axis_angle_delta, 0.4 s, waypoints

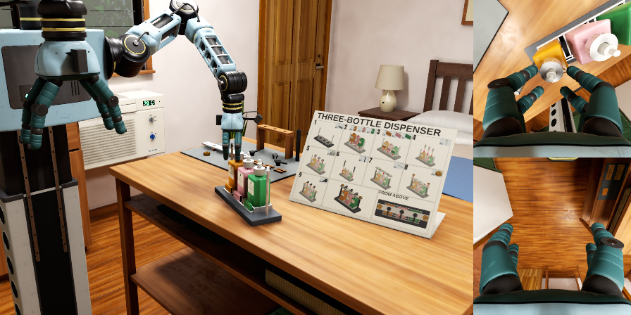R 555 -125 383, 0 0 -100, 0 100 0, 112, tips 19 -66 131, 19 66 131, -19 66 131, -19 -66 131. L 237 480 146, 0 1 -100, 71 -70 -1, 41, tips 18 29 131, 19 -29 131, -19 -21 130, -19 21 130. Base. Camera 1196 -376 548, -70 64 -31, 67 74 1

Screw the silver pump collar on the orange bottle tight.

right position: 0.0 0.0 0.0
left position: 0.3 -0.2 0.3; rotation: 0.01 -0.03 1.00 12.0; gripper: 3.8; thumb: 0.0 -0.1 0.1; index: 0.0 0.2 0.0; middle: 0.0 -0.6 0.1; ring: 0.0 0.5 0.1
base: 0.0 0.0 0.0
